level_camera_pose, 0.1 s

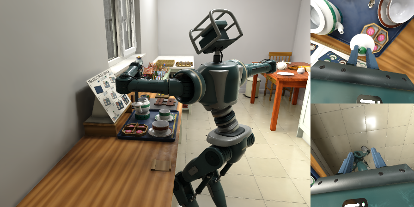R 505 538 1690, 0 100 0, 100 0 -6, 49. L -130 461 1438, 0 100 0, 12 0 -99, 22. Base. Camera 1411, -1 33 95, 100 2 0
R626634672500600500600500494049 L468615609500600500512500401022 B500500500

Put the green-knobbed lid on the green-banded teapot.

L470613622500600500512500401012
